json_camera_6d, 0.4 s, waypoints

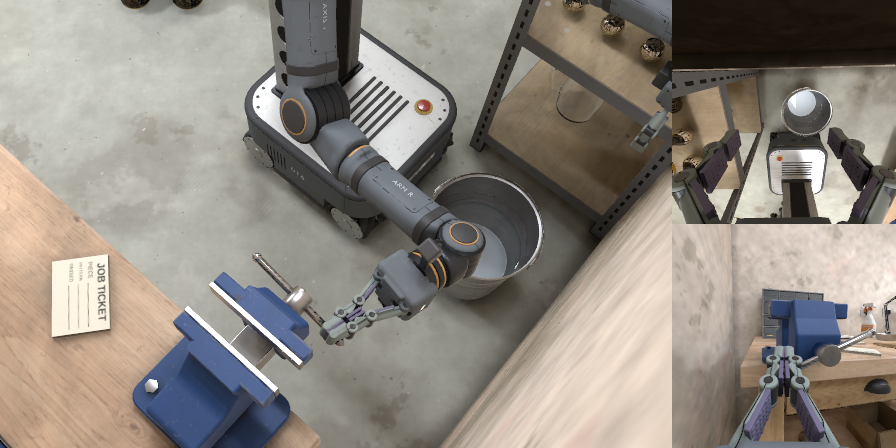R -1 132 898, -76 42 -50, -61 -73 32, 0. L 565 -173 1271, -2 41 91, -66 68 -32, 106. Camera 1795, 2 -41 -91
{"right": {"position": [-0.001, 0.132, 0.898], "rotation": [0.227, -0.546, -0.807, -0.610, -0.725, 0.319], "gripper": 0.000}, "left": {"position": [0.565, -0.173, 1.271], "rotation": [0.753, 0.606, -0.256, -0.658, 0.683, -0.315], "gripper": 0.106}}

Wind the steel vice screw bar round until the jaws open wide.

{"right": {"position": [-0.074, 0.089, 0.960], "rotation": [0.220, -0.539, -0.813, -0.615, -0.724, 0.314], "gripper": 0.000}, "left": {"position": [0.564, -0.172, 1.271], "rotation": [0.752, 0.607, -0.256, -0.659, 0.683, -0.315], "gripper": 0.106}}
